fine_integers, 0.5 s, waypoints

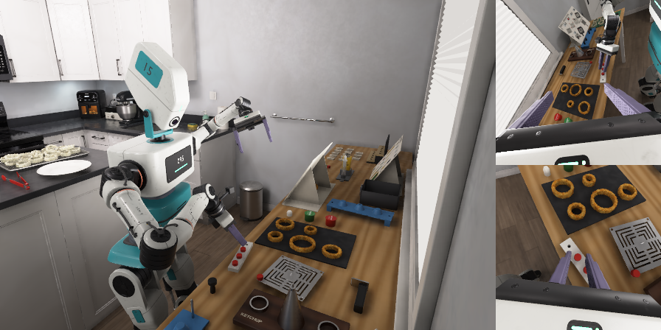R 388 -22 929, 39 36 -85, 68 -73 0, 36. L 372 283 1228, 42 -69 -59, -90 -24 -37, 128. Base. Camera 684 -983 1566, -25 91 -32, 96 26 0
38844,-2223,92906,-26418,-10457,-7554,3558,37199,28346,122791,19054,-17656,12730,12800,0,0,0

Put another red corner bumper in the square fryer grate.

39925,-1347,89136,-26394,-10474,-7532,3558,37203,28344,122783,19057,-17656,12729,12800,-9,0,0
